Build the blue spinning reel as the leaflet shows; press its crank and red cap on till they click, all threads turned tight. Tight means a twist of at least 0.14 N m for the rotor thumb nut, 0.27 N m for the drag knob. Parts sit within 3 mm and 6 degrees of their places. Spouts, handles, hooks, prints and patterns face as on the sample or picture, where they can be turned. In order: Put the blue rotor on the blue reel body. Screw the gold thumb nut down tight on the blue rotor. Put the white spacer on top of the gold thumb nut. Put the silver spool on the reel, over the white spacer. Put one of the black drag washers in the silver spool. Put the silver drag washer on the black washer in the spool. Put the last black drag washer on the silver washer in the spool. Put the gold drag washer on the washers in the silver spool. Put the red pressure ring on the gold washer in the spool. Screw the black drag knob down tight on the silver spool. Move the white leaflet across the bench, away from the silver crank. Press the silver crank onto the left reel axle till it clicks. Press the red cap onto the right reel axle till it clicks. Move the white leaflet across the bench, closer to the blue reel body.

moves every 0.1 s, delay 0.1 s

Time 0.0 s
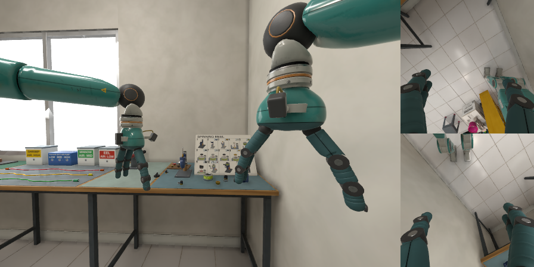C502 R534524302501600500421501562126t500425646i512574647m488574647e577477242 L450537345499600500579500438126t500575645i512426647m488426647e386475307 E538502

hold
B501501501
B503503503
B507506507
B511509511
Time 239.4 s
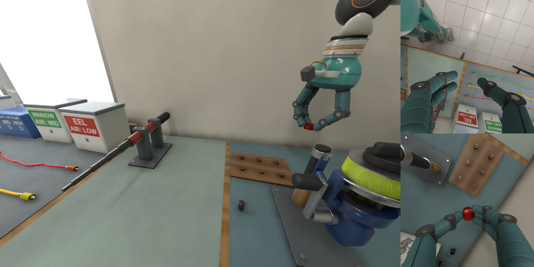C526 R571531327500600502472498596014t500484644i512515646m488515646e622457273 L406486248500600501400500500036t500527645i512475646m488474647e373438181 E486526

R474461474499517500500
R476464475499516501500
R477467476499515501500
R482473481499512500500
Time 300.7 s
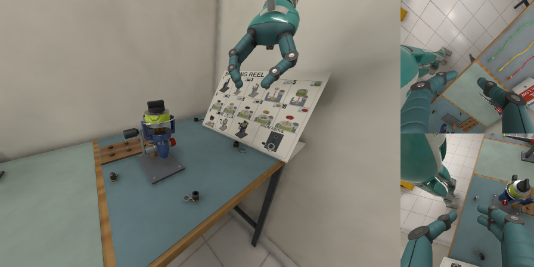C526 R527505319467583455416496554036t500473645i512526646m488526646e613463312 L407485197500600500402500521047t500527645i512474647m488452647e411443124 E454526

R539489519512476496500
R541488519513475496500
R542489520514475497500e507505494
R542488520514475499500e510500490
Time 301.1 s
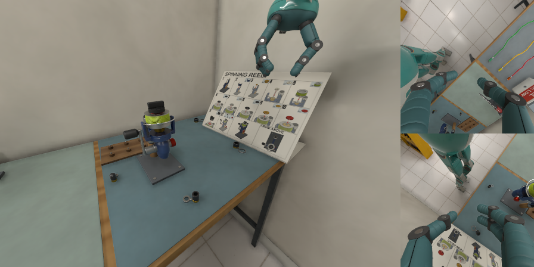C526 R545500328488592463402495520036t500473645i512526646m488526646e614464311 L407486197500600500402500521047t500527645i512474647m488452647e411443124 E454526

R543488520514474500500e514499486
R544488520514474501500e517496482
R545487520514473503500e520495478
R545488520513474504500e520498477
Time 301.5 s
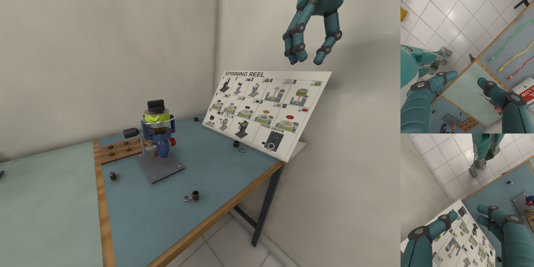C526 R564494337498598481402494481036t500473645i512526646m488526646e620463305 L407485197500600500402500521047t500527645i512474647m488452647e411443124 E454526

R537491517511479503500e516501481
R526494512508485502500e511501486
R513496506504492502500
R504499502
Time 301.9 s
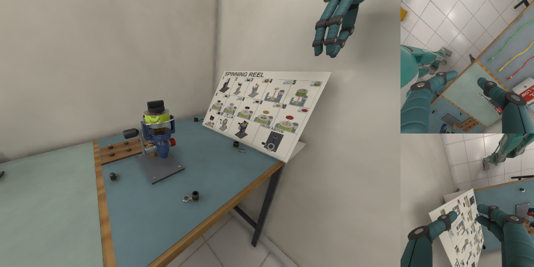C526 R581490344496600496413495450036t500473645i512526646m488526646e627464296 L407485197500600500402500521047t500527645i512474647m488452647e411443124 E454526

hold
R500501500500500499500
Rt500491500i500492500m500492500
Rt500478501i500481496m500481496
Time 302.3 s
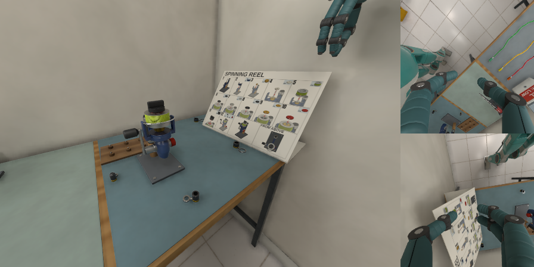C526 R582489345496600497415495448036t500473645i512526646m488526646e628464296 L407485197500600500402500521047t500527645i512474647m488452647e411443124 E454526

Rt500480500i500479493m500479493
Ri500479492m500479492
Ri500484493m500484493
hold
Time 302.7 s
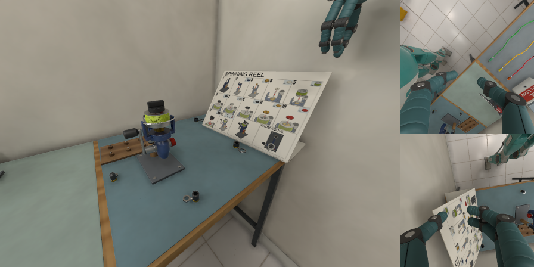C526 R582489345496600497415495448035t500453646i512505640m488505640e628464296 L407485197500600500402500521047t500527645i512474647m488452647e411443124 E454526

hold
hold
hold
hold
B503498502
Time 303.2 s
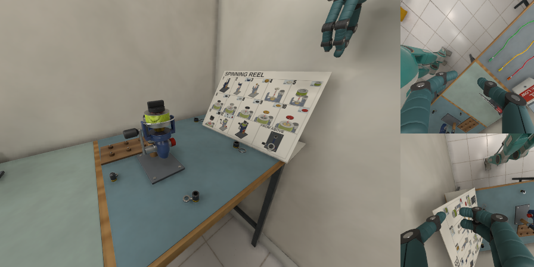C526 R582489345496600497415495448026t500452645i512495636m488495636e628464296 L407485197500600500402500521047t500527645i512474647m488452647e411443124 E454526

B513494510
B527487520
B539481528
B546478533
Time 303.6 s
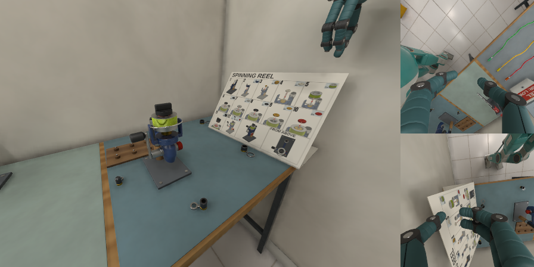C526 R582489345496600498415495448026t500452645i512495636m488495636e629464293 L407485196500600501402500521047t500527645i512474647m488452647e411443124 E454526

R499501503 B546478534
B540480529
B529486521
B514493511
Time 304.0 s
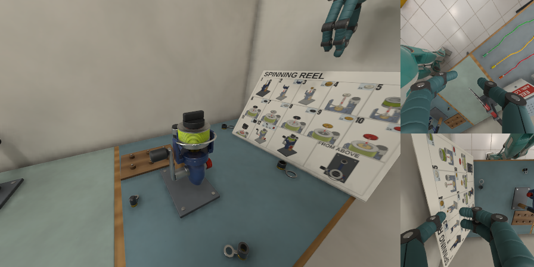C526 R582489345496600497415495448026t500452645i512495636m488495636e629464293 L407485197500600500402500521047t500527645i512474647m488452647e412443122 E454526

hold
hold
hold
hold
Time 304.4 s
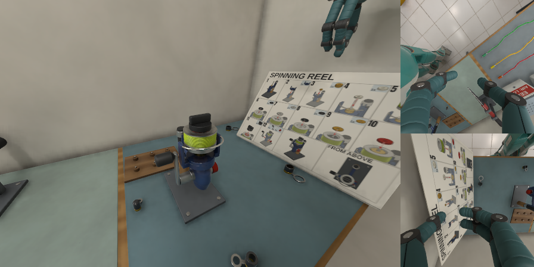C526 R582489345496600497415495448026t500452645i512495636m488495636e627464297 L408485197500600500402500521047t500527645i512474647m488452647e411443124 E454526

hold
hold
hold
hold
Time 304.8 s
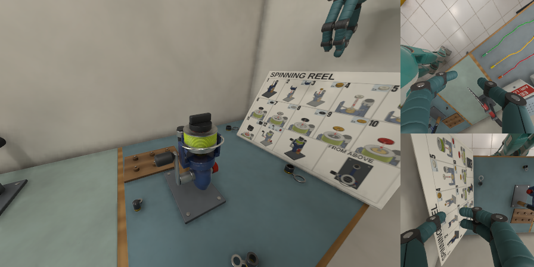C526 R582489345496600497415495448026t500452645i512495636m488495636e628464296 L407485197500600500402500521047t500527645i512474647m488452647e411443124 E454526

hold
hold
hold
hold
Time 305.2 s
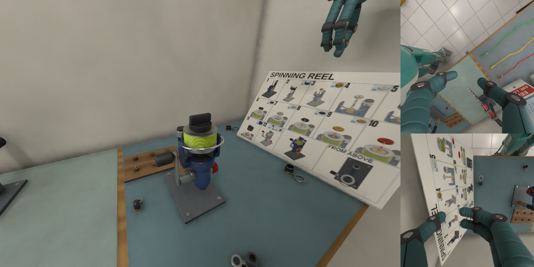C526 R582489345496600497415495448026t500452645i512495636m488495636e628464296 L407485197500600500402500521047t500527645i512474647m488452647e411443124 E454526

hold
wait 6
R508504507e502497497
R518508515e503494495
R527512523e502495496
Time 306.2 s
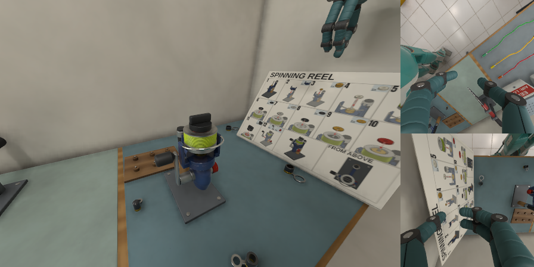C526 R583490346496600497415495448026t500452645i512495636m488495636e628463295 L407485197500600500402500521047t500527645i512474647m488452647e411443124 E454526

R532514527e500498499
R526512522
R516509514501501500500
R505513506
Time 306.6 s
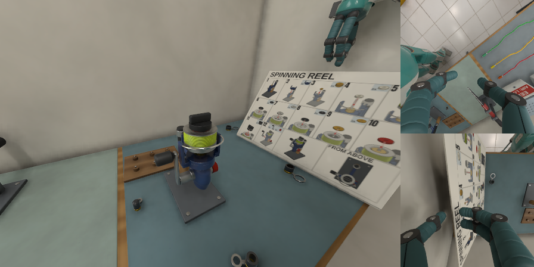C526 R595495356496600497415494448026t500452645i512495636m488495636e628462295 L407485197500600500402500521047t500527645i512474647m488452647e411443124 E454526

R498518500
R494519497
R493517496
R497514498
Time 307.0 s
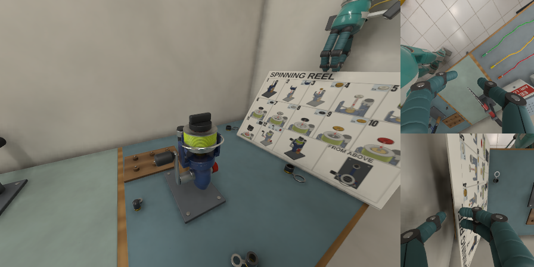C526 R596502357496600497414495449026t500452645i512495636m488495636e629464294 L407485197500600500402500521047t500527645i512474647m488452647e411443124 E454526

R502510501
R503505502
hold
hold
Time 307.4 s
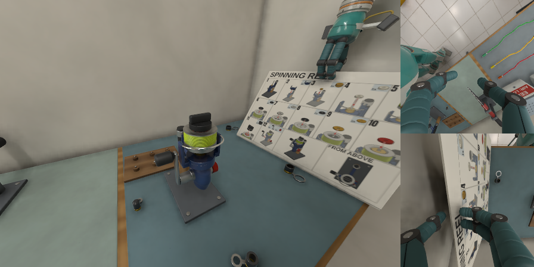C526 R595507357496600497414495449026t500452645i512495636m488495636e630465293 L407485197500600500402500521047t500527645i512474647m488452647e411443124 E454526

Rt500511500
Rt500524501
Rt500522502
Rt500520501
Rt500517499
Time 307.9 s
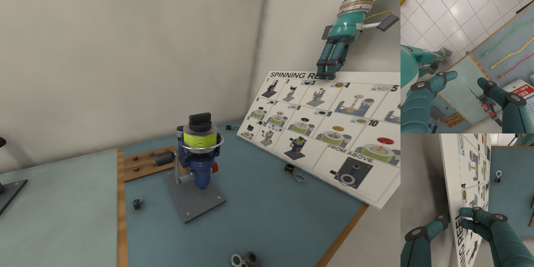C526 R595507357496600497414495449007t500470646i512495636m488495636e630465293 L407485197500600500402500521047t500527645i512474647m488452647e411443124 E454526

hold
Rt500518496i500499499
Rt500524493i500497498m500497498
Rt500525491i500494497m500495497
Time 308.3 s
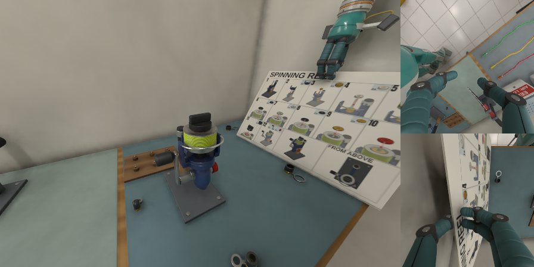C526 R595507357496600497414495449000t500481647i512497637m488497637e630465293 L407485197500600500402500521047t500527645i512474647m488452647e411443124 E454526

Rt500527489i500490496m500491496
Rt500529486i500486494m500487494
Rt500530484i500485493m500485493
R498502499
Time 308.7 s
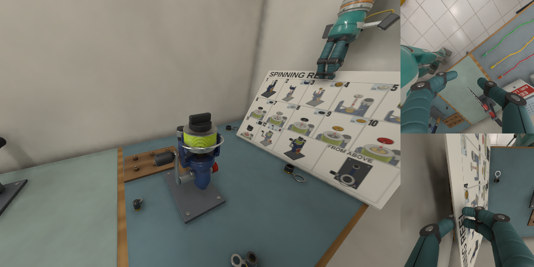C526 R595506357495600497414494449000t500485647i512499638m488499638e630465293 L407485197500600500402500521047t500527645i512474647m488452647e411443124 E454526

R492499495
R486496491
R481494489
R478492487
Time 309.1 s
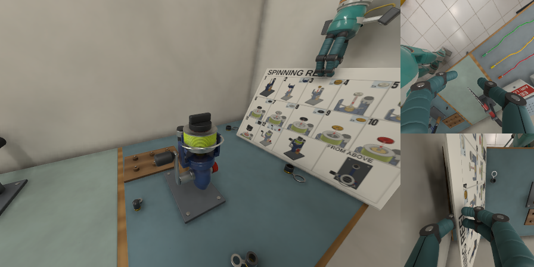C526 R591504354495600497414494449000t500485647i512498638m488498638e630465293 L407485197500600500402500521047t500527645i512474647m488452647e411443124 E454526

R480486488
R482479490500499500500
R481475492500494500500
R477476492500489500500
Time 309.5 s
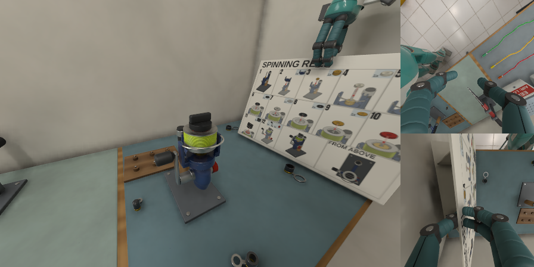C526 R583496350495600497415495447000t500486647i512498639m488498639e628464295 L407485197500600500402500521047t500527645i512474647m488452647e411443124 E454526

R472485492500484500500
R468495492500481500500
R469499493500481500500
R472500494500481500500
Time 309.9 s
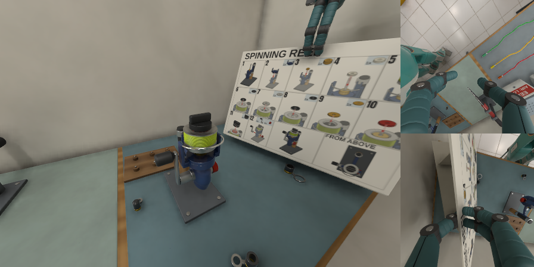C526 R570491346497600496431495428000t500486647i512498639m488498639e624460300 L407485197500600500402500521047t500527645i512474647m488452647e411443124 E454526

R475500496500480500500
R477499498500480500500
R479499499500480500500
R481500500500480500500
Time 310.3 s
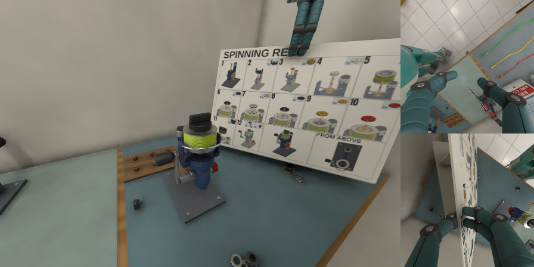C526 R559491345498600496456495410000t500486647i512498639m488498639e618455305 L407485197500600500402500521047t500527645i512474647m488452647e411443124 E454526

R485499502500481500500
R487499504500481500500
R490499506500480500500
R492499507500480500500
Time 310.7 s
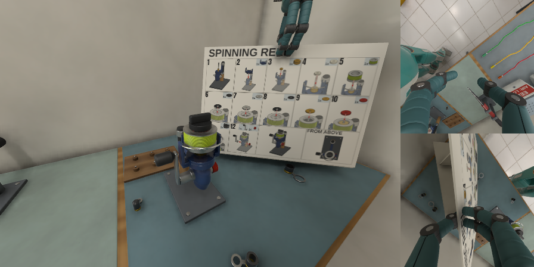C526 R553491346500600495485495401000t500486647i512498639m488498639e613451308 L407485197500600500402500521047t500527645i512474647m488452647e411443124 E454526

R494500509500481500500
R497500511500481500500
R498499512500480500500
R498499512500480500500
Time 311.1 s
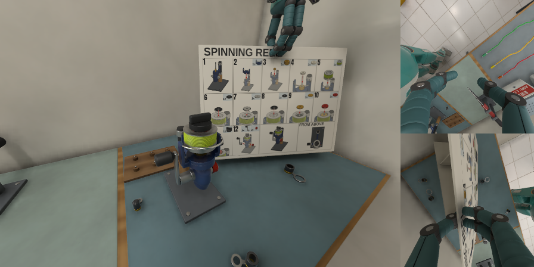C526 R551492351501600495515495401000t500486647i512498639m488498639e609447310 L407485197500600500402500521047t500527645i512474647m488452647e411443124 E454526

R498499511500481500500
R498500510501482500500
R497500508501486500500
R498499506500490500500
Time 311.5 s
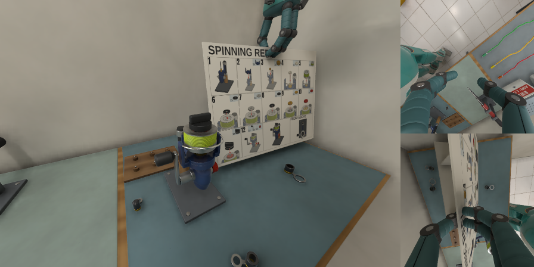C526 R550492355502600496542495409000t500486647i512498639m488498639e606445311 L407485197500600500402500521047t500527645i512474647m488452647e411443124 E454526

hold
hold
hold
hold
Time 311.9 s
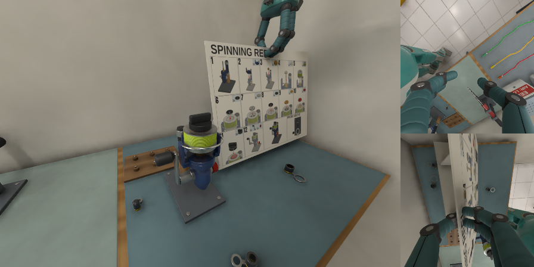C526 R549491357503600495547495412000t500486647i512498639m488498639e604444312 L407485197500600500402500521047t500527645i512474647m488452647e411443124 E454526

R501508499
R501517498
R501518497
R500516499
